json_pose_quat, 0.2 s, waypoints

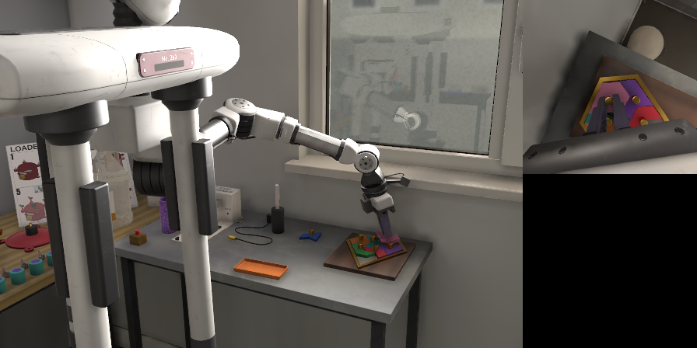R 752 -367 56, 16 -24 -96, -82 -57 1, 12. Base. Camera -652 -672 651, 86 42 -29, 44 -90 -2
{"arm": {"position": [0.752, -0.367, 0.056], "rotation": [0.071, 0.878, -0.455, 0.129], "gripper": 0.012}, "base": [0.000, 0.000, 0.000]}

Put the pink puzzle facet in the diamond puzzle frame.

{"arm": {"position": [0.752, -0.367, 0.051], "rotation": [0.071, 0.877, -0.457, 0.129], "gripper": 0.000}}
